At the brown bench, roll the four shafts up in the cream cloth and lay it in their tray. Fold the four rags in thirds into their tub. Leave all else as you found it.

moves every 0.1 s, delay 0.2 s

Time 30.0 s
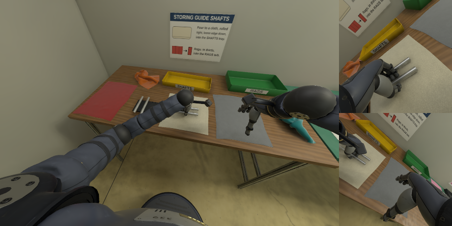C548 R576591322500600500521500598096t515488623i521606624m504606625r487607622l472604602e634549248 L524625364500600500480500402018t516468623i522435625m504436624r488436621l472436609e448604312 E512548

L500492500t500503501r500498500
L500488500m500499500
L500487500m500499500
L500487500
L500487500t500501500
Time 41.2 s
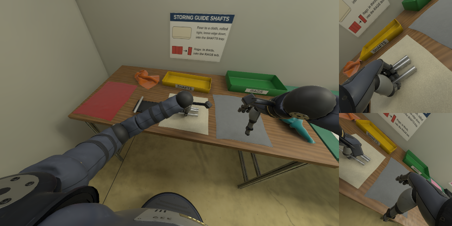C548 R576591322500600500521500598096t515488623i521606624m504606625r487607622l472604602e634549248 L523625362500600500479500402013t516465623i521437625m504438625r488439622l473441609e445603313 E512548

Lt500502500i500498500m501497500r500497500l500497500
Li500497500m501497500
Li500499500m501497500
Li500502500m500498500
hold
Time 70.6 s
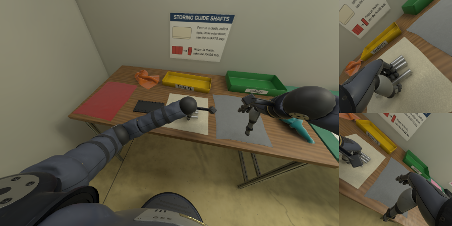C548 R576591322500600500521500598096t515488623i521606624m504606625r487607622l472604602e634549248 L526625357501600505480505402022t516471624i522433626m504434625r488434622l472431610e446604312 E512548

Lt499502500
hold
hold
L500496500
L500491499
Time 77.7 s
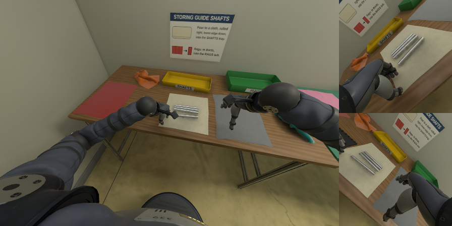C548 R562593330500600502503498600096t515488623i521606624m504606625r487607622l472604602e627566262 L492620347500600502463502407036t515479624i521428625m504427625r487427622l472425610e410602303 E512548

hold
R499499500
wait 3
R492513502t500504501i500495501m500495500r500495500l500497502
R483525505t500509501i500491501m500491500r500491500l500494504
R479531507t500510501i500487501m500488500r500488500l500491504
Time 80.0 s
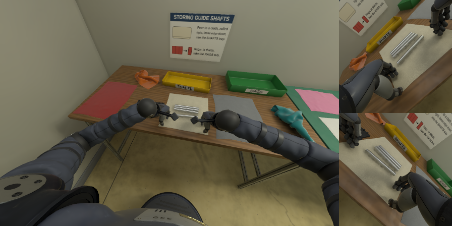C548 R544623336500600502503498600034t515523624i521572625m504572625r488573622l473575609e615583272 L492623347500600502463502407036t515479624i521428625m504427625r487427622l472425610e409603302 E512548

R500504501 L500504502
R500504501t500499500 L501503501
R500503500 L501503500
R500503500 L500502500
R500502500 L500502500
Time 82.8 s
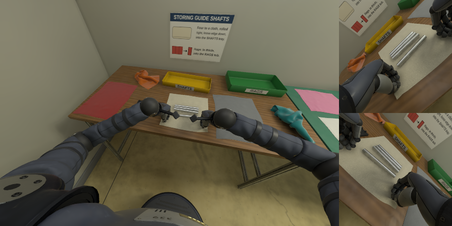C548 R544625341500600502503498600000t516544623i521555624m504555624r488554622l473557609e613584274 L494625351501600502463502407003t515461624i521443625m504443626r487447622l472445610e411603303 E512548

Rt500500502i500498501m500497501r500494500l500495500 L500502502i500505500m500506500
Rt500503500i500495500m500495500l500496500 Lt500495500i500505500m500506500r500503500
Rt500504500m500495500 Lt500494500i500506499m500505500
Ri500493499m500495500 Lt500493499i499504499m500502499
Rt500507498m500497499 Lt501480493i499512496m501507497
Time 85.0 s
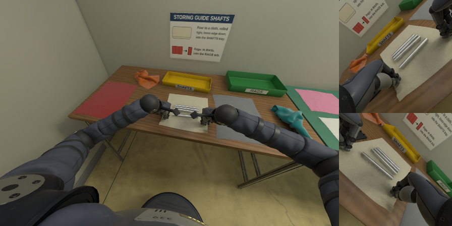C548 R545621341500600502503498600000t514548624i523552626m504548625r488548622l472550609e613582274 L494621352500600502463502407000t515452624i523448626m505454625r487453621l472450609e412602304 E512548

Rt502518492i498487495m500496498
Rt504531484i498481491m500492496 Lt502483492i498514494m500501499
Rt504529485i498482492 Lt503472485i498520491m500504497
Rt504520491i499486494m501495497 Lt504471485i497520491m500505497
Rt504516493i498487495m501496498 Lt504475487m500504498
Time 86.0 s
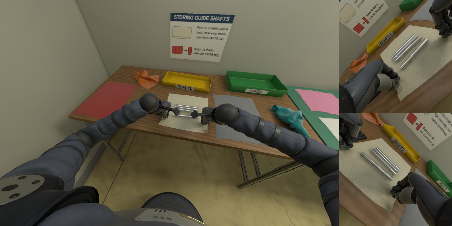C548 R545621341500600502503498600000t514548623i522553626m504549625r488551622l472553609e613582274 L494621352500600502463502407000t515451622i522447626m504453623r487449621l473448609e412602305 E512548

R500502497t501488501i500506499m500511501r500510500l500507500 L498502497t500514502i499493500m500489502r500492500l500494500
R500502496501500500500t501488501i499508499m500510500r500510501 L498502496501500499500r500492501l499492500
R500501496t501488501i500507499m500507500r500508500l500507500 L498502497t500516502i500492500m500489501r500492500l500493500
R500502497501500500500t500492501i500506500m500505500r500502499l500506500 L498502497t499511502i499495500m500494501r500497500l499495500
R500502497t500491500i500507500m500507500r500506499l500508500 L498502497501500500500t500508500i499495499m500492500r500493500l500493500
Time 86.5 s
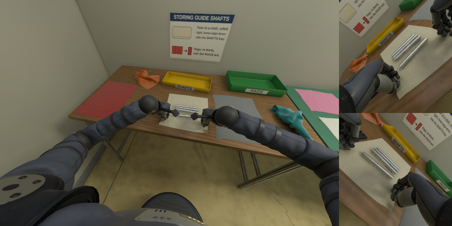C548 R545622340500600503503497600008t515536624i521560625m504559625r488561622l472560609e614583273 L493622351501600503463503407007t515464624i522440626m504443625r487441622l472439609e411602303 E512548

R500502497501500500500t500485500i500514500m500513500r500512500l500511501 L498502497t500514500i500488499m500487500r501491500l500488500
R500502498t500487500m500513500l500511500 L499502498501500500500t500513500i500488500m500487500r500486500l501488500
R500503499t500491500i500508500r500510500l500510500 L500503499i500491500m500490500l500490500
R501504500r500505500 L500504499t500504500
R501504500 L500504500
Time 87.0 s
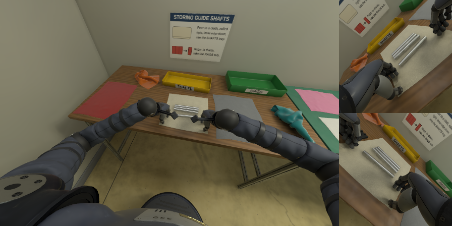C548 R545623339500600504503496600038t515521624i521573625m504573625r487572622l472573610e615583272 L492623350501600504463505407037t515479625i521427626m504428625r488428622l473426610e410603302 E512548

R500504500 L500504500r500499500
R500503500 L500503500
R500503500 L500503500
R500504500t500501500i500499500m500499500r500498500 L500504500t500498500i500502500m500501500r500502500
Rr500499500 L500504500t500495499r500506500l500506500
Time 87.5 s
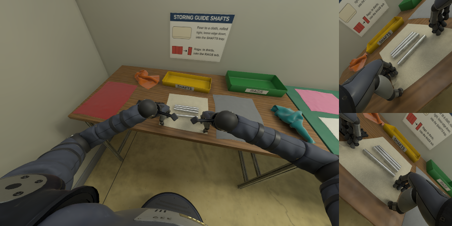C548 R545625339500600504503496600042t515519624i521575625m504575625r487576622l472578610e615584272 L492625350502600504463505407042t515482625i521425625m504425625r487424622l472422610e409604301 E512548

R500504502t500506500i500498500r500494500l501494500e500498501 L500504502t501490499i500504500m500502500
Rt501515497i500494499m500497499 L501504503t502481496i500508498m500504499
R501504503501500500500t503525494i499488498m500494499 L501504503t503472492i500514497m500507498r500502500l501502500
R500504503t503531490i499484496m500491498r500497500l500497500 L501503503501500499500t503474491i500514496m500508498r500503500l501503500
R500502502i499487496m500492498r500497500l500496500 L501501502t501487495i500509498m500506499r500504500l500504500
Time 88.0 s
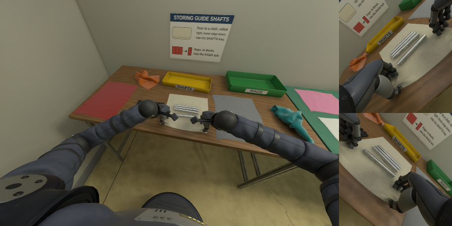C548 R545625339500600505503495600022t516532622i521568624m504571624r487570622l473572610e615584272 L493626350501600504463504407016t516463621i521435624m504430624r487430622l472428610e410604301 E512548

R500500501t501510497i500492498m500493499r500495500l500494500 L500500501t500498500i500504500m500505500r500505500l500506500
R500500501501500500500t500499501i500497500m500497500r500495500l500495500 L501500501t499504503i500501501m500502501r500505500
R500500502t500497502m500498501r500495500l500495500 L501500502501500500500t499505503r500504500l500504500
R500500502t499494503i500499500m500500501r500496500l500496500 L501500502t499507504i500499501r500504500l500503500
R500500502501500500500t499494503i500500501r500497500 L501500502t499506503i500498501m500500501r500503500l500503500
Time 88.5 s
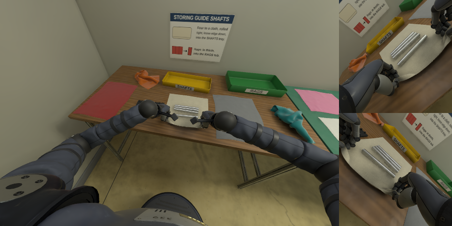C548 R545626340500600506503494600000t517546618i520560623m504563623r487563622l473565610e614584272 L493626351502600506463506407003t517456620i521441623m504436624r487437622l472435610e410604301 E512548

R500500502t499494503i500501501r500497500l500498500
R500500502t500500501i500499501m500499501 L501501502501500500500t500501500i500501500m500502500r500502500l500502500
R500501502501500500500t500500501l500498500 Lt500501500i500501500
R500501502t500499500r500499500 Lt500501500m500501500
Rt499497501m500499500r500498500l500497500 Lt500502501i500499500
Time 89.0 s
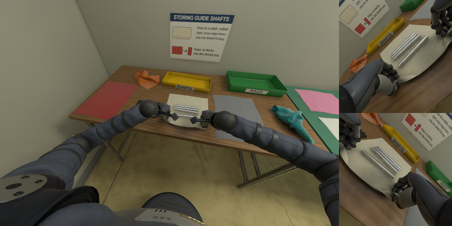C548 R545626342500600508503492600004t516542622i520559624m504562625r488559622l472562610e614585272 L494625352502600507463507407007t516461622i521441624m504438624r487441622l472439610e410604301 E512548

Rt499496501i501501500 Lt499503502i500498501m500499501
Rt499495502 Lt499504502
Ri500502501r500499500 L500502501r500501500l500501500
Rt499495502r500500499l500501500 L500502501501500499500t500498500i500503500m500502500l500502500
R501502501501500500500t499494502i500501501m500500501r500503500l500503500 L500502502t500495499i500505499m500503499
R501502502t500499500i500498499r500499500l500500499 L500503502501500500500t501488495i499508497m500505498r500501500
R501502502501500500500t501508498i500494498m500497499l500498500 L501502503501500500500t501485494i499509497m500505498r500502500l500502500
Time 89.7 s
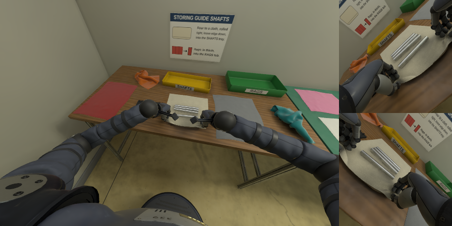C548 R545625342500600508503492600007t516539622i521561625m504561625r488557621l472559610e614585272 L494625353503600508463508408008t516462623i521440625m504438625r487442622l472440610e410604301 E512548

R501503502501500499500t502518493i499489496m500494497 L501501502502500499500t502482491i499510496m500506498
R500502502502500499500t503525489i499486495m501492497l500499500 L501501502502500499500t503480490i500512495m500505498
R500501502502500500500r500499500l500499500 L500501501502500499500t503480490i500513495m500504499r500501500
R500501502503500500500t503521489i500486495 L501501502502500499500m500504499r500501500
R501501502503501500500t503522489i500485494m500493497r500498500l500498500 L501501502503500499500t503480490i499514495m500504499l500501500
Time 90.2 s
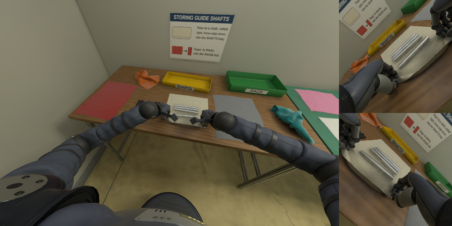C548 R545626343501599511503489599000t516545621i520557624m504558624r488556622l472558609e614585272 L494626354504599510463511408000t516455621i521443624m504444623r487444622l472442610e410605300 E512548

R500501501504500500500 L501501502503500499500t503479489i498515494m500504498r500502500l500502500
R500501501503500500500m500492497 L500500501503500499500i498516494m500504498
Ri498484494r500499500l500499500 Lt503479489m500505498
hold
Rt503521489r500499500 Lr500501500
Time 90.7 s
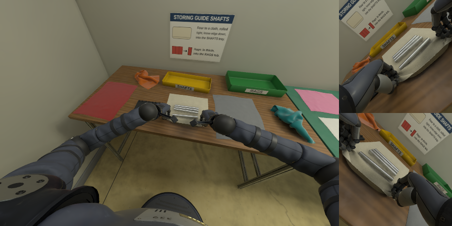C548 R545626344501599516504484599000t516547621i522558625m504556624r488554622l472556609e614586271 L494626354506599515463516409000t515454621i520442625m504445623r487446622l472444610e409605299 E512548

Ri499483493l500499500 Ll500501500
Rm500494498r500499500 Lt503478489
hold
Li500517493
Rt504522489m501494497
Lm501506498r500501500
R500499501 L500499501i499518493
R500497502i500482493r500499500l500499500 L501497502t503478488l501501500
R500495502m500493497 L501495502
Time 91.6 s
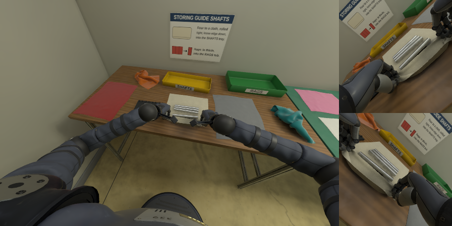C548 R545626344501599516504484599000t515547621i520558625m504556624r488553622l472555609e614586271 L494626354506599515463517409000t516453621i521442625m504446624r487448622l472445610e409605299 E512548

R501494502 L501494502
R501493501t503522488 L500494501
R501494501m501493497 L500494501
R500494502r500499500 L500494502
R500494502i498482492 L501494502
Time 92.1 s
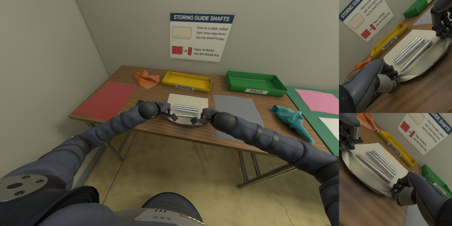C548 R545623345501599516504484599000t516547621i522558625m503555624r488552622l472554609e614585271 L494623355506599515463516409000t517454621i522442625m504446624r487448622l473446610e409604300 E512548

R500494502l501499500 L501494502t502477488
R500495502 L500494502
R501496501 L500496501i498518493
Lr500501500l500501500
Ri497482493 Lm500506497
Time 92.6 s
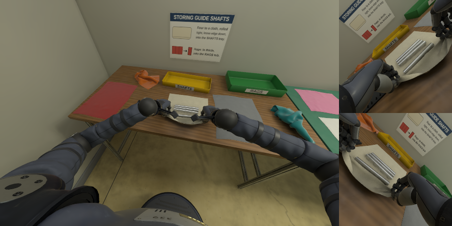C548 R545620346501599516504484599000t517547621i523557625m504554624r488551622l473553609e614584272 L495620356506599515463516409000t517454622i522442625m504446624r487448622l473446610e410604302 E512548

Li498519492
hold
Rt503523488
hold
R500498502499500500500 L500498502499500501500
R501496504497500500500i498481492 L501495505497500502500
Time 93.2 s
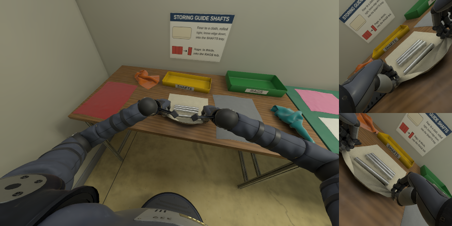C548 R546620346501599516504484599000t516547622i522557626m504554624r488551622l473553609e614584272 L495620356506599515463517409000t515453622i519442626m503446624r487449622l473447610e410604302 E512548

R502493506495500500500 L501493507496500502500
R503493507495500500500 L501493507495500502500
R502493507495500500500 L500493507495500502500
R502493506495500500500e497490509 L501493507495500502500
R502493507495500500500 L501494508495500502500e507491511
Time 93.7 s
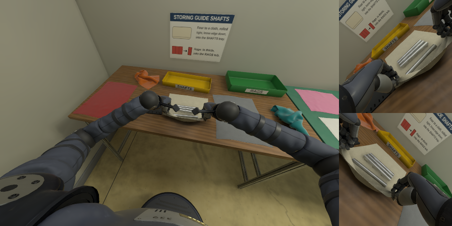C548 R546617348501600509504491600000t516547622i522557626m504554624r488551622l473553609e613581275 L495617359503600508463509408000t515453622i519442626m503446624r487449622l473447610e414601306 E512548

R503495508494500500500 L501496509495500502500
R503497509494500501500 L501497510494500502500
R503497509494500502500 L501497509494500501500
R503497509494500502500 L501496509494500501500
R503497509494500501500 L501497509494500501500
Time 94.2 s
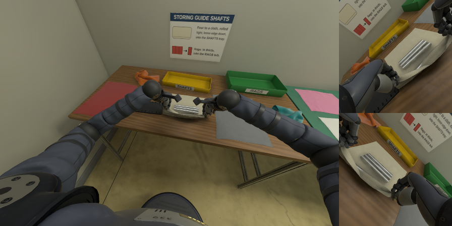C548 R548614352499600498504502600000t516547622i522557626m504554624r488551622l473553609e611577279 L495614364500600498462498407000t515453622i519442626m503446624r487449622l473447610e418596311 E512548

R502498509495500501500 L502498509495500501500
R502499509495500501500 L502500509495500501500
R502500508495500501500 L501500508495500501500
R502501508496500501500 L501500508496500501500
R502501508496500501500 L502501508496500501500
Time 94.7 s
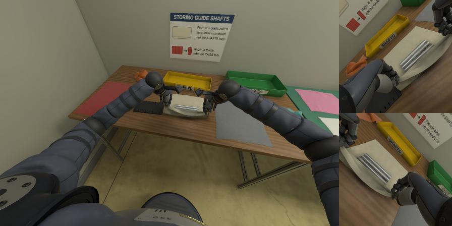C548 R549614357497599487503513599000t516547622i522558626m504554624r488551622l473553609e608575283 L496614368498599487463487408000t515453622i519442626m503446624r487449622l473447610e423594315 E512548

R502501508496500501500 L502501508496500501500
R502501508496500501500 L502501508496500501500
R503501508496500501500 L501500509496500501500
R502501508495500501500 L501501508495500501500
R501502508495500501500 L502502508495500501500
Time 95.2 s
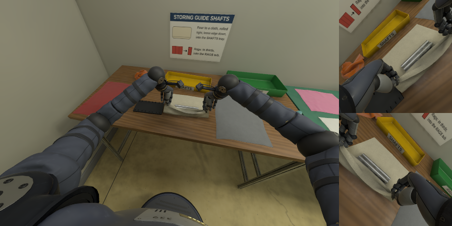C548 R550614361495598480503521598000t516547622i522558626m504555624r488551622l473553609e605574286 L497614372496598479463479409000t515453621i519442626m503446624r487449622l473447610e428591318 E512548

R502503508496500501500 L502503508496500501500
R502503508496500501500 L502504508496500501500
R502503508496500501500 L502503508496500501500
R502503508496500501500 L501503508496500501500
R501502506497500500500 L501502506497500501500
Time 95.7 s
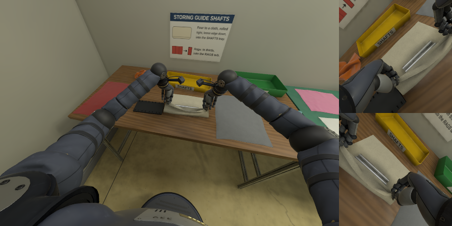C548 R551616365493596471503529596000t516547622i522558626m504555624r488551622l473553609e600573290 L498616376494596471463471412000t515453621i519442626m503446624r487449622l473447610e433588320 E512548

L501501503
hold
R500500499500500500500
R500500500
hold
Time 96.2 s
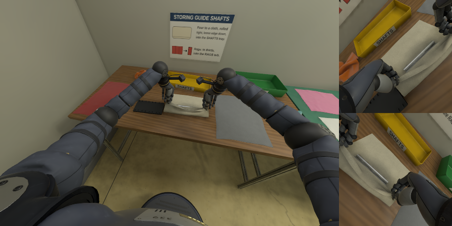C548 R551616366493595469502532595000t516547622i522558626m504555624r488551622l473553609e598573291 L498616378493595468464468412000t515453621i519442626m503446624r487449622l473447610e435587321 E512548

R501500501 L500500501
R502500502 L499500503
R502501502 L499501504
R501501502 L500501504
R502501503 L500501504
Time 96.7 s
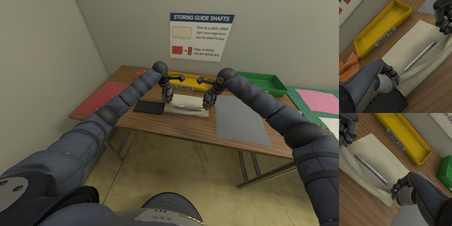C548 R552616367493595468502532595000t516547622i522558626m504555624r488551622l473553609e598573291 L498616379493595469464468412000t515453621i519442626m503446624r487449622l473447610e435587321 E512548

R502501503 L500501504
R502501502 L499501503
R502501502 L499501503
R502501502 L500501503
hold
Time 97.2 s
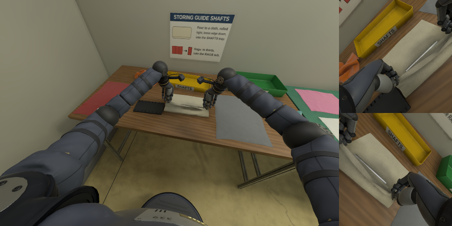C548 R553617368493595468502532595000t516547622i522558626m504555624r488551622l473553609e597573292 L498617381493595468464468412000t515453621i519442626m503446624r487449622l473447610e436586322 E512548

hold
hold
hold
hold
hold
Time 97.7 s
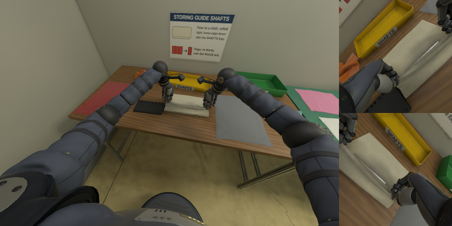C548 R553617369493595468502532595000t516547622i522558626m504555624r488551622l473553609e597573292 L498617381493595469464468412000t515453621i519442626m503446624r487449622l473447610e437586322 E512548

hold
hold
hold
hold
hold
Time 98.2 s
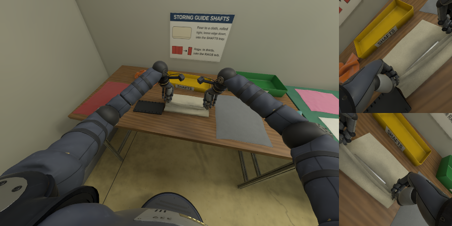C548 R553617369493595468502532595000t516547622i522558626m504555624r488551622l473553609e597573292 L498617381493595469464468412000t515453621i519442626m503446624r487449622l473447610e437586322 E512548

hold
hold
R500502501503500499500 L500502501503500499500
R500504502507500498500 L500503502507500498500
R501505502508500498500 L500504502508500498500
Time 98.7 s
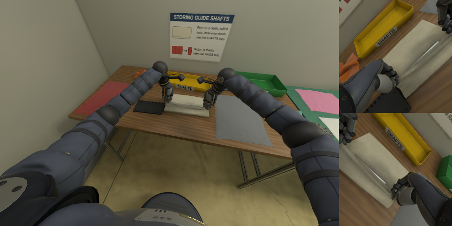C548 R553618369494595470503530595000t516547622i522558626m504555624r488551622l473553609e597573292 L498618382494595470463470412000t515453621i519442626m503446624r487449622l473447610e436587321 E512548

R501504502508500499500 L500504502508500498500
R501504502508500498500e508502494 L500505502508500498500
R500505502509500498500 L501506502509500498500
R500504501510500498500 L501505501509500498500
R500505500510500498500 L500505500510500498500
